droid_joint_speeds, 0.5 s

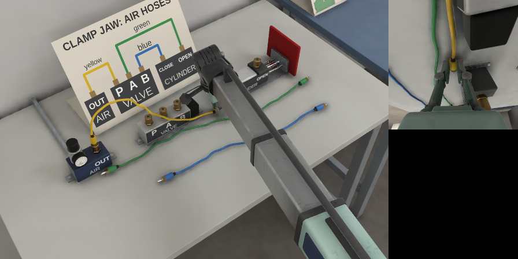R joints 43 87 190 214 -11 -82 86, 667 -632 21, -6 -19 -98, 79 -60 7, 14. Torso joints 660. Base. Camera 275 304 1097, 30 -58 -76, -91 -42 -3

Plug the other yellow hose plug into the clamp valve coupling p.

[0.00, 0.06, -0.024, -0.024, 0.03, 0.06, 0.12, 1.00, 0.000, 0.000, 0.000, 0.000]
